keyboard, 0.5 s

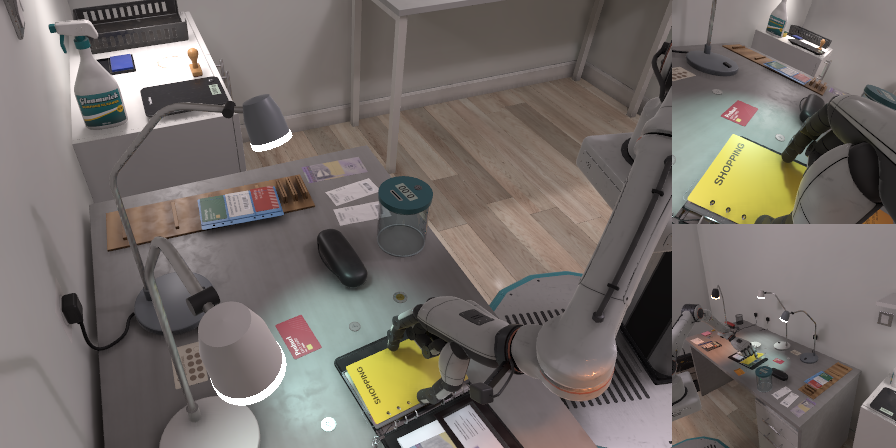R 116 765 522, -36 93 7, -45 -24 86, 48, tips 22 20 176, 21 115 178, 9 63 96, -14 59 86, -31 57 77. Base. Camera 809, 0 66 75, 100 1 0

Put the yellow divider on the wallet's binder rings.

> a2 f8 w4 k9 l5 x15
